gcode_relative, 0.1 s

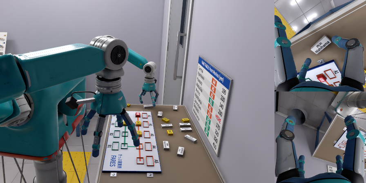R 368 -330 1118, 0 0 -100, 22 98 0, 126, tips 0 -73 123, 72 0 123, 0 72 123, -72 0 123. L 431 524 865, 1 0 -100, 92 40 1, 72, tips 0 42 123, 94 0 111, 0 -43 124, -96 0 108. Base. Camera 480 -838 1435, -8 93 -35, 99 10 3

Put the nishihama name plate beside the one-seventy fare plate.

T2 G91 G1 X-0.1 Y0.3 Z-3.1 A0.0 B0.0 C0.3 S71.8
